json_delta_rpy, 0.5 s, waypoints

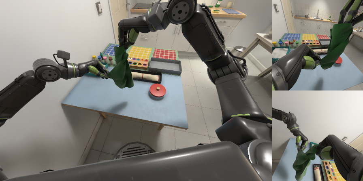R 459 -9 389, 12 36 -92, 58 73 36, 0, tips 9 47 122, 22 49 125, 1 52 127, -13 47 122, -28 49 110. L 455 82 258, -13 -72 -69, -96 26 -9, 0, tips 13 -44 124, 22 -49 125, 5 -50 127, -12 -47 122, -28 -49 109. Base. Camera 97 -10 577, 60 -9 -79, -14 -99 0

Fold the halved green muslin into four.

{"right": {"position": {"x": -11.0, "y": -1.8, "z": -8.9}, "rotation": {"roll": 1.1, "pitch": 2.6, "yaw": -14.4}, "thumb": {"thumb_x": 11.1, "thumb_y": 33.5, "thumb_z": -19.9}, "index": {"index_x": -3.2, "index_y": -23.0, "index_z": -11.5}, "middle": {"middle_x": 4.6, "middle_y": -15.6, "middle_z": -8.9}}, "left": {"position": {"x": 4.6, "y": 24.8, "z": 9.6}, "rotation": {"roll": 5.9, "pitch": -4.0, "yaw": -0.2}, "thumb": {"thumb_x": 7.2, "thumb_y": -36.6, "thumb_z": -22.1}, "index": {"index_x": -4.0, "index_y": 21.8, "index_z": -11.3}, "middle": {"middle_x": -0.6, "middle_y": 13.2, "middle_z": -7.3}, "ring": {"ring_x": 0.0, "ring_y": -0.7, "ring_z": 0.0}, "little": {"little_x": 0.1, "little_y": 0.0, "little_z": 0.0}}, "base": {"forward": 0.1, "left": 0.0, "turn_left": 0.0}}
